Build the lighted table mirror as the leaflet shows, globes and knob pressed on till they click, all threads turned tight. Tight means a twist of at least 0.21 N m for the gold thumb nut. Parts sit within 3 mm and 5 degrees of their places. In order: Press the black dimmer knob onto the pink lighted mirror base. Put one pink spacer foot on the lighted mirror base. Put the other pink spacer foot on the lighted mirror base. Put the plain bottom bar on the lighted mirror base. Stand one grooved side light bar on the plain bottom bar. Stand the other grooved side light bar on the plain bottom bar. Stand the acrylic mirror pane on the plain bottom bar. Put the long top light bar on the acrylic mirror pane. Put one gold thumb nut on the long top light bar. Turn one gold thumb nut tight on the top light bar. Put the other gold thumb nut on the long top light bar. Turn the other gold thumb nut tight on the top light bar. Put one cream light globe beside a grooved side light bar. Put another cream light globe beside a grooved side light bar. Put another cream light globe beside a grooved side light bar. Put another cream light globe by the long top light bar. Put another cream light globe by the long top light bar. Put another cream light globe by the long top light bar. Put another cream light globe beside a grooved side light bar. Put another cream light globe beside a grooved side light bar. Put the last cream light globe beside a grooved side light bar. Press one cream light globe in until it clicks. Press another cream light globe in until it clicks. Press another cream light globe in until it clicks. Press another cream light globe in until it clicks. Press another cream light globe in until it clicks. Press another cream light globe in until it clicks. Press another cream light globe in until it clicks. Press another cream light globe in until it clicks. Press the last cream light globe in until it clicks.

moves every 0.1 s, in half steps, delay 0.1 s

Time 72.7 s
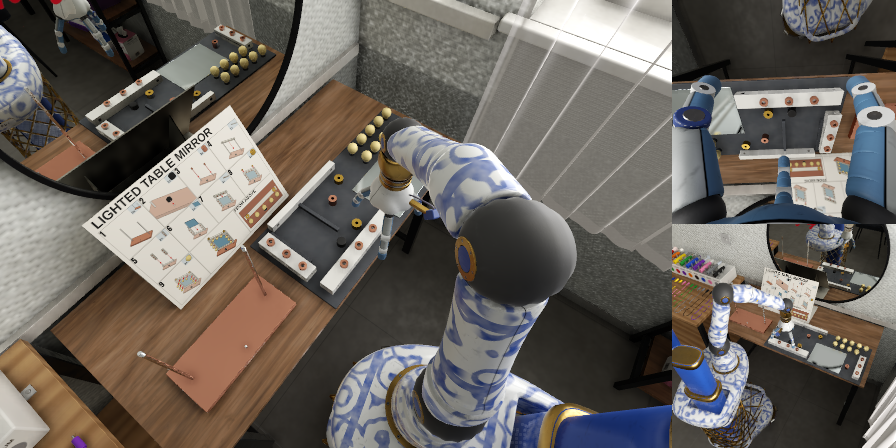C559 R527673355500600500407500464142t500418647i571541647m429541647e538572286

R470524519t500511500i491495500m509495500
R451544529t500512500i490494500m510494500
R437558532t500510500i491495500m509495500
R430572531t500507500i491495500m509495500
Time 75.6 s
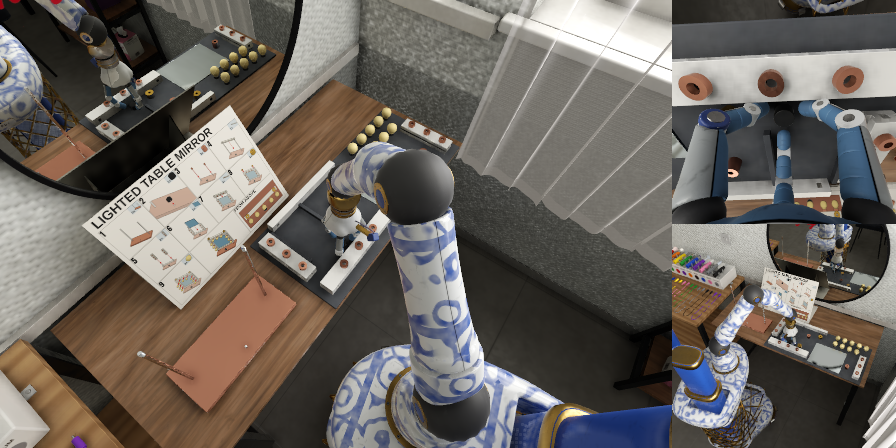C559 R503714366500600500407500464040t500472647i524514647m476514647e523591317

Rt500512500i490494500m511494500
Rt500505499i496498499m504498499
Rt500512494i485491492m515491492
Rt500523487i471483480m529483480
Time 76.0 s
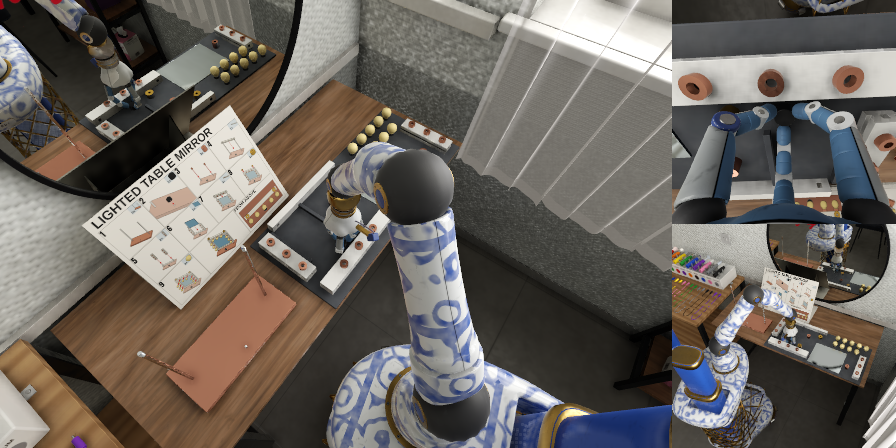C559 R503714366500600500407500464022t500482647i517510647m483510647e523591317

Rt500533478i462478466m539478466
Rt500533477i461478464m539478463
Rt500527481i465481468m536480467
Rt500528480i465479466m535480466
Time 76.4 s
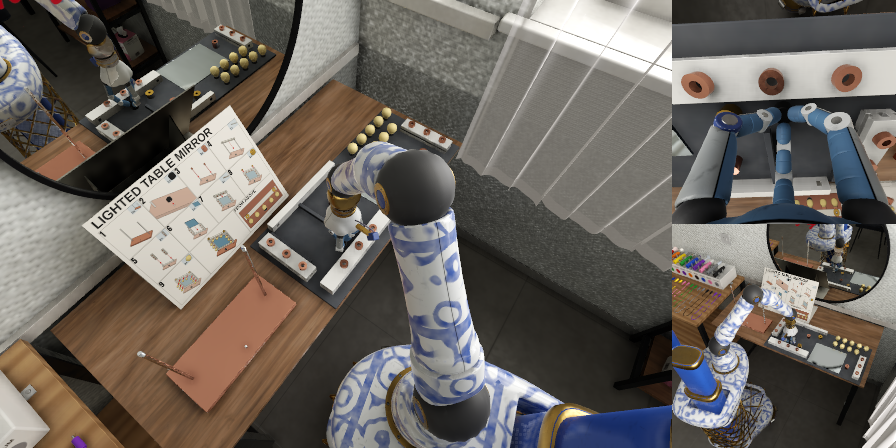C559 R503713366500600501407500464011t500487644i512508644m488507644e523590316

Rt500529479i465478465
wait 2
R500496500
R498484499
R491466498496500499500t500521485i472483473m528484473
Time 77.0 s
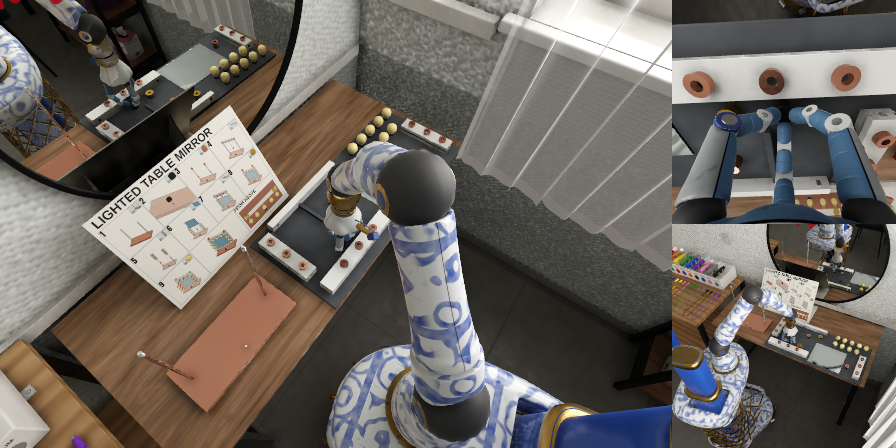C559 R503712366500600501407500464000t500494640i505504640m495503640e523590316

R481452494491500498500t500519486i474484476m527485475
R451442486483500493500t500490506i509504506m493505506
R422436477472500486500t500495503i501500502m500501502
R399432467466498481500t500507496i487492491m514493491
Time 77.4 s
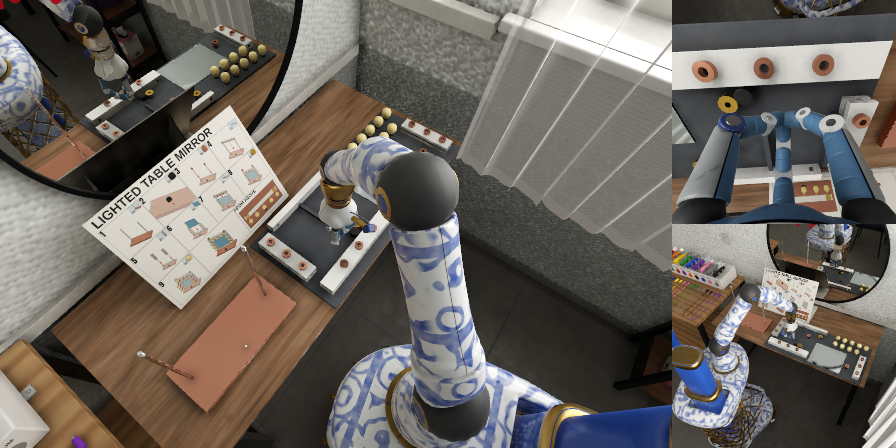C559 R496701364503600492407500464000t500491643i506504642m493503643e519589313

R390432462468498479500t500496502i503502502m498502502
R397438460477498480500t500505498i493496496m508496496
R437464474489498488500t500493504i506504504m494504504
R480488490t500502500i497498499m504499499
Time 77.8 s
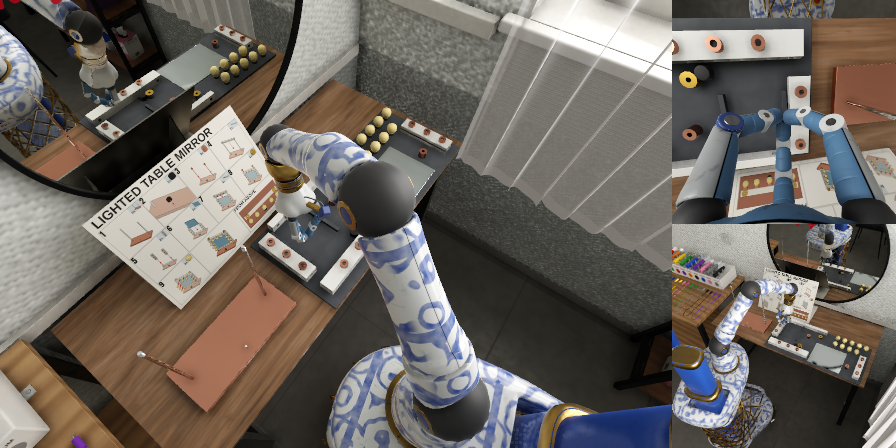C559 R476688356517595474407506463000t500491643i507503643m494503643e508595314

Rt500496503i505504504m494504503
R500500500
hold
R509502505502500501500t500497501i504502501m496502501
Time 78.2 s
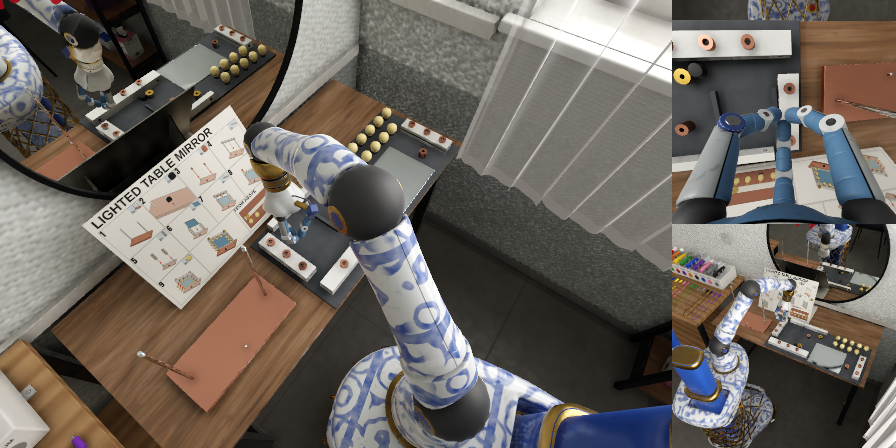C559 R475687356517595474407507463009t500487646i511506646m489506646e508595314

R528506517506500505500t500498500
R553510531509500511500
R578514545515498516500
R598518552521498516500
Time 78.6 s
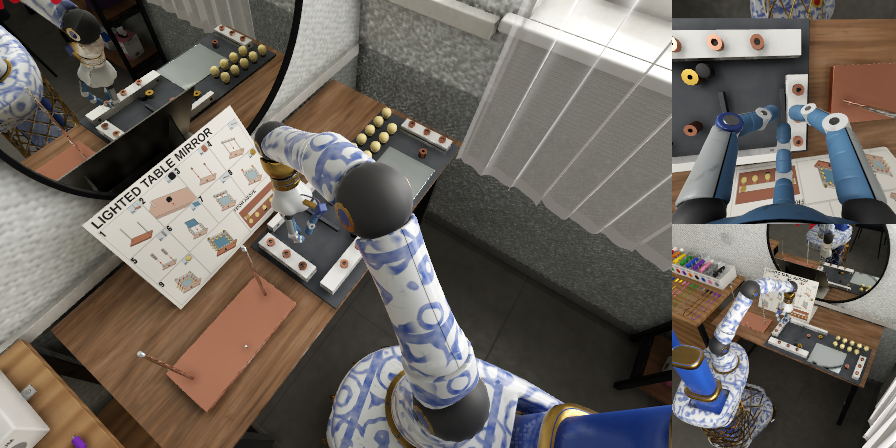C559 R483689360512597478407503463015t500485646i513508647m487507646e515591314

R613522554526498515500
R611530550528498514500
R598538541525498511500
R571542528519498506500
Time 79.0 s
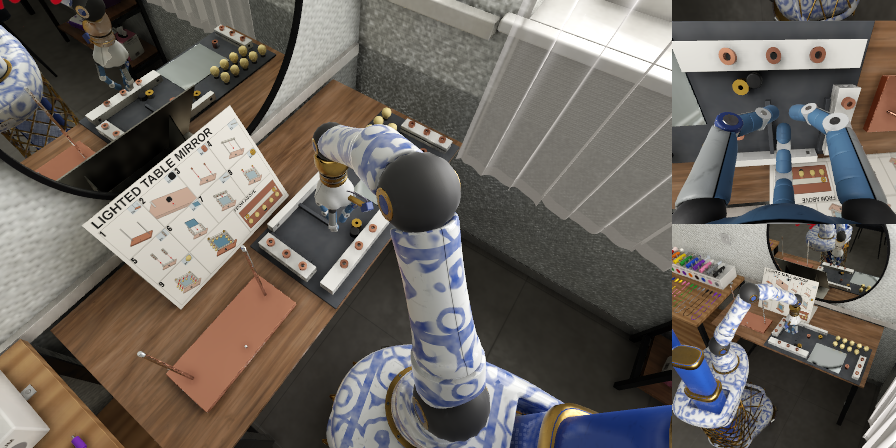C559 R502694370503600493408500461015t500485646i514508647m486507646e524587313

R539540513
R513532503
R502516501503500500500
hold
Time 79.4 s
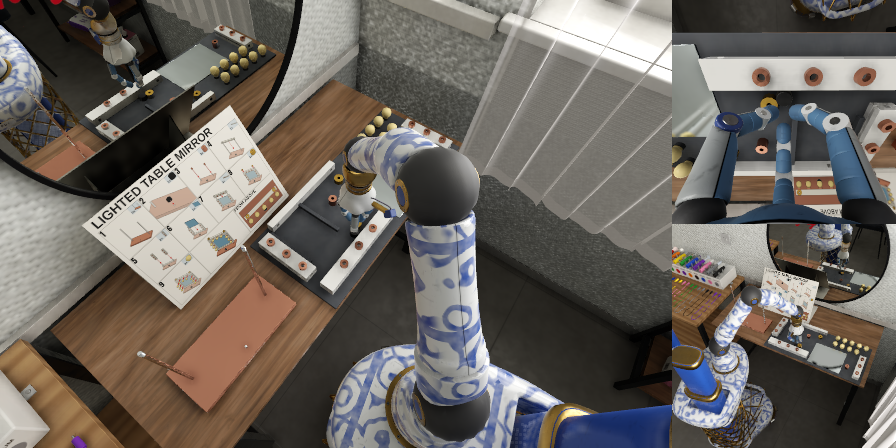C559 R512703374500600501408501460015t500485646i514508647m486507646e529588315

hold
hold
R500514497t500501499i497499498m502499499
R500528497498504499500t500505498i492496496m507496497
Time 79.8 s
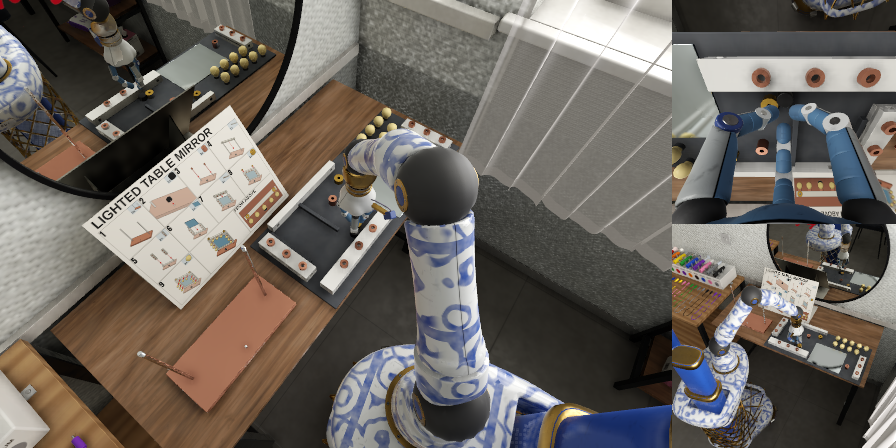C559 R512703374500600502408501460015t500485646i514508647m486507646e529587315

R500536497t500502500i497498499m503499499
R500532497500504500500t500506497i493495496m508496496
R500524497t500510495i488493493m512493493
R500516500t500498501i504502502m497502502
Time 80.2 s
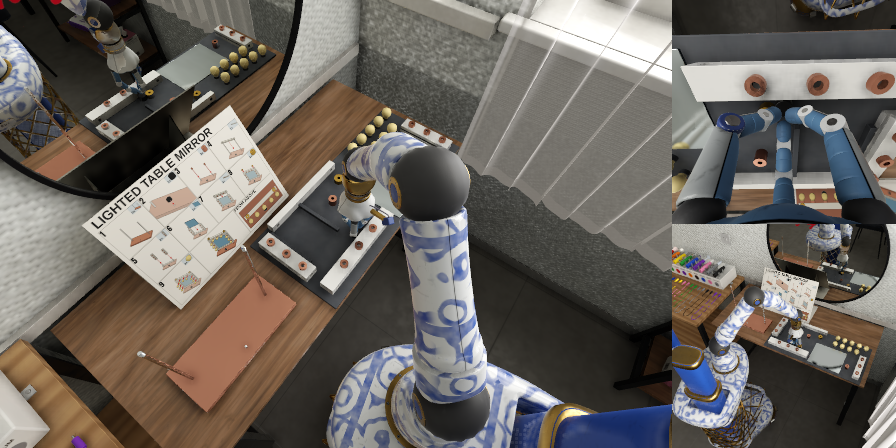C559 R512709374501600502407501463005t500488645i509505644m491505645e527590318

R500510500t500495503
R500508497
R492506493
R484504488i501501501m498501501
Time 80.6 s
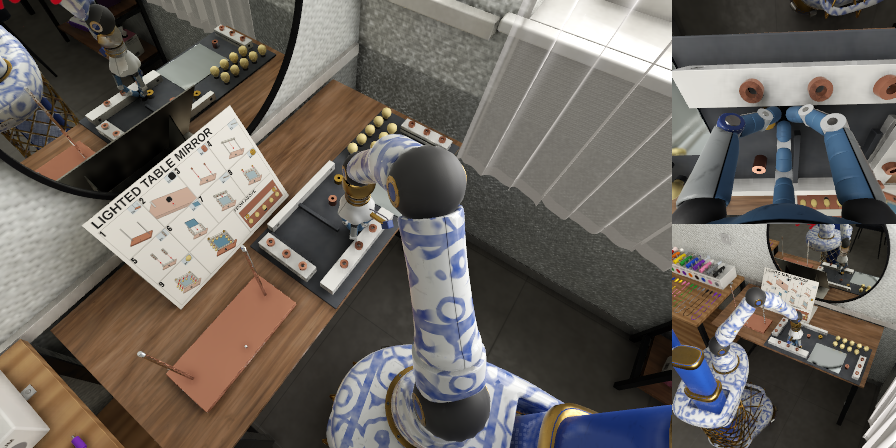C559 R512712374500600502407501463009t500487646i511506646m490506646e527591319

R479502484
R478502483m497503502
R479502484
R478502483m497504503
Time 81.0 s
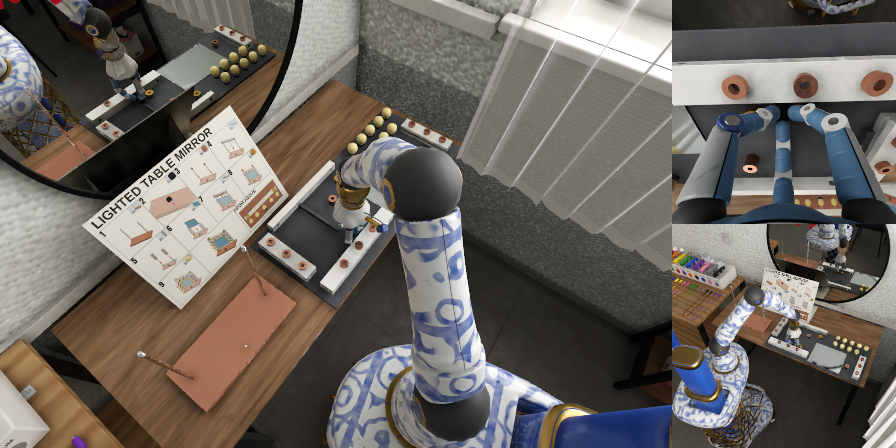C559 R508712371500600502407501463010t500486647i512507647m490505645e525591318

R478502483m496504503
R479502484m496505503
R481502486
R482502487m495505503
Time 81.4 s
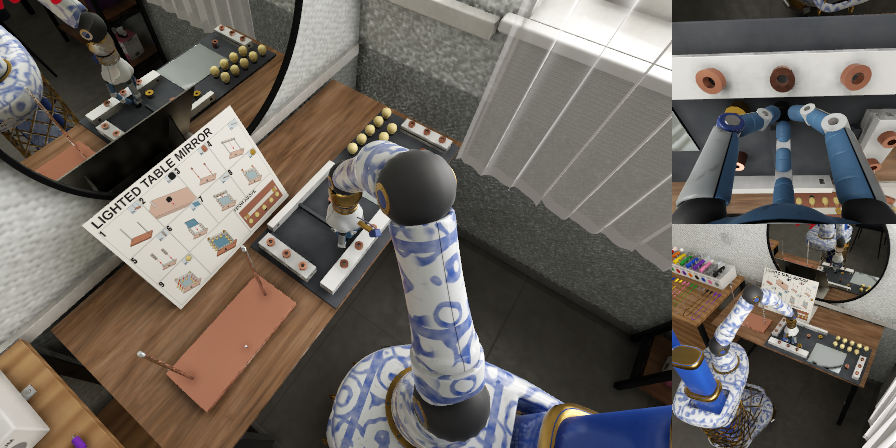C559 R503712368500600502407501463011t500486647i512507647m489505646e523590316

R488500492m495505503
R495496496t500497500i502501500m493507503
R498488499t500492500i507504500m487509502
R498482499t500486500i512507500m482512501
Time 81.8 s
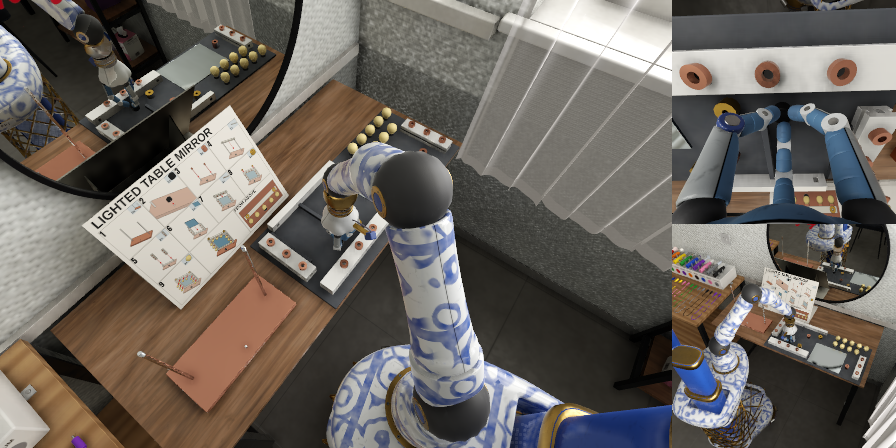C559 R502711366500600502407501463013t500486647i513507647m487508647e522590315

R500484500i510506500m490505499
Rt500493500m497500498
Rm502497499
Rm502498499
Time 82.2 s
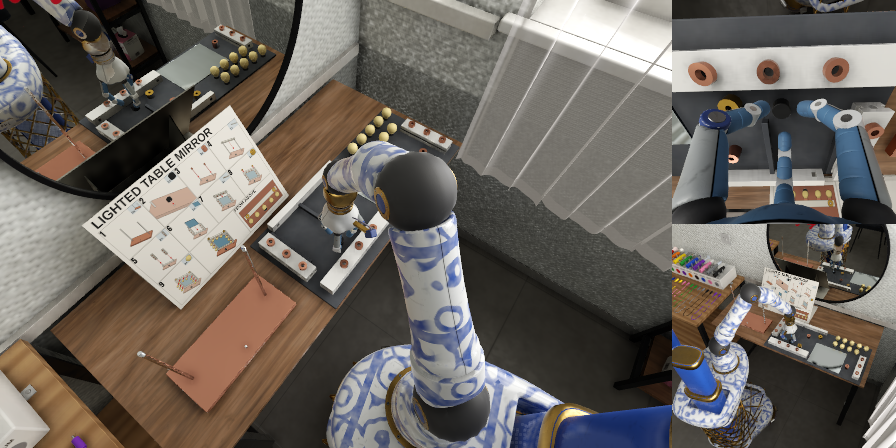C559 R502709366500600502407501463041t500472647i523513647m473516647e523588314

hold
hold
R500514503
R500526506
R500528506
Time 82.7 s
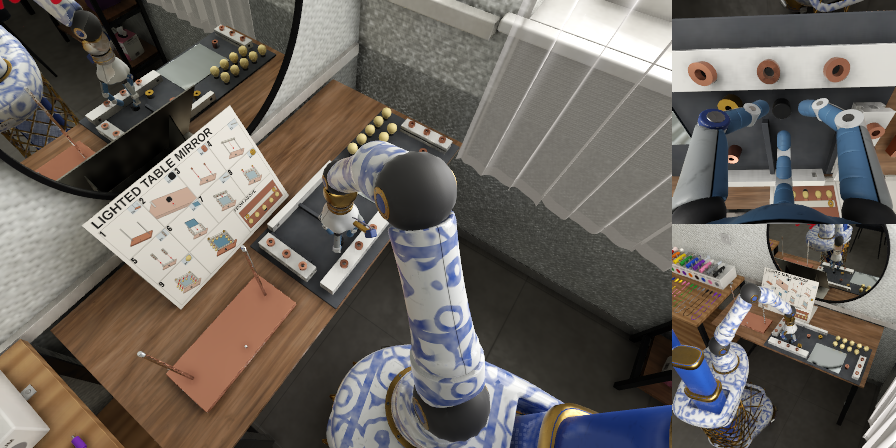C559 R502710366500600502407501463040t500472647i524514647m475514646e522589314

R499524502
R500514500
hold
R501500498500502500500
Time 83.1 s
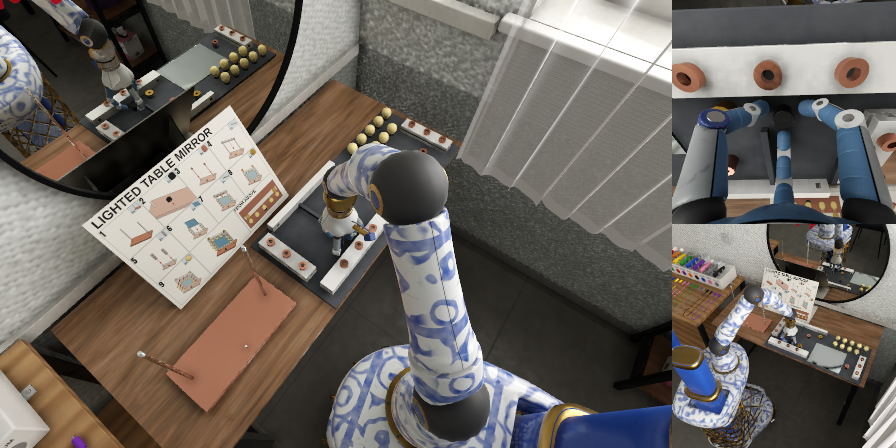C559 R501715367500600502407501463040t500472647i524514647m475514646e521592317

Rt500503500i497498500m502499500
Rt500508500i492496500m507496500
Rt500512500i489494500m510494500
Rt500511500i490495500m510494500
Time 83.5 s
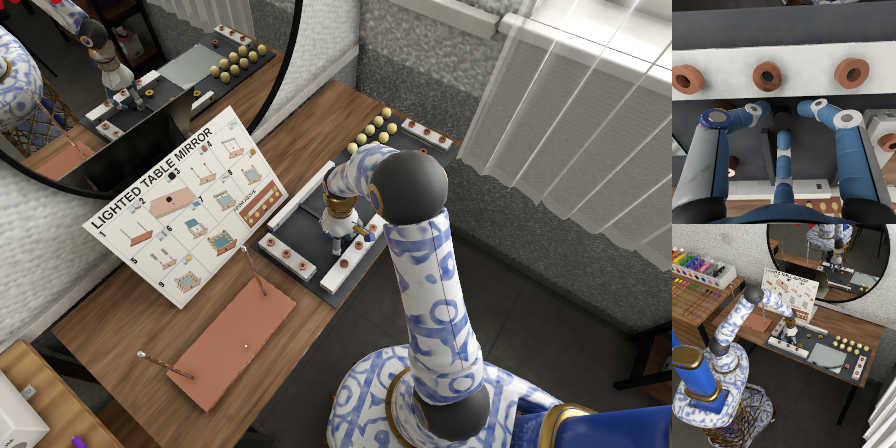C559 R502715367500600502407501464035t500475647i522512647m477513646e521592317

Rt500505500i495497500m504498500
Rt500506497i491495495m508495496
Rt500519489i475486483m524486484
Rt500528482i466480471m534480472
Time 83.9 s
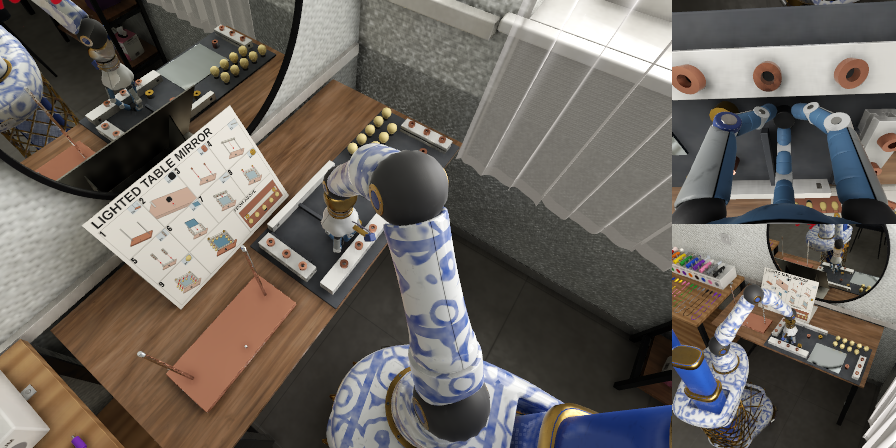C559 R502715367500600502407501464021t500482647i515509647m483510647e521592317

Rt500526483i468482474m533481474
Rt500527482i466481471m534480471
Rt500529481i464480469m536479469
Rt500530480i463479466m538477466
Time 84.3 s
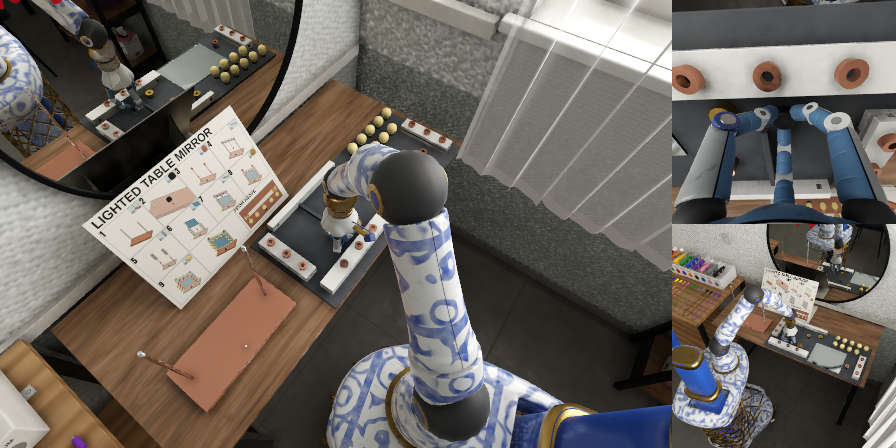C559 R502715367500600502407501464018t500484645i514508646m484510646e521592317

Rt500531479i462478464m539477464
R500498500
R499488502
R498476499t500530479m538476464
